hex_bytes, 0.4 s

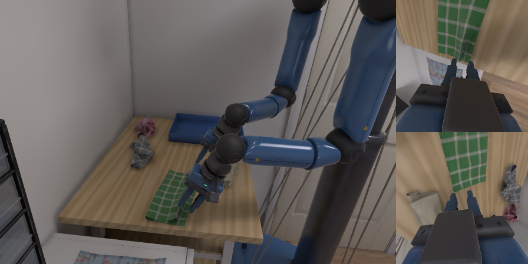R 49 516 798, -43 90 6, -88 -44 16, 26. L 3 516 578, -44 90 7, 88 45 -16, 26. Base. Camera 583, 3 44 90, 100 -6 0

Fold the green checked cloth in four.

7FE80A8078197FB83FB867FD7F680A7AB80781CC34800800800
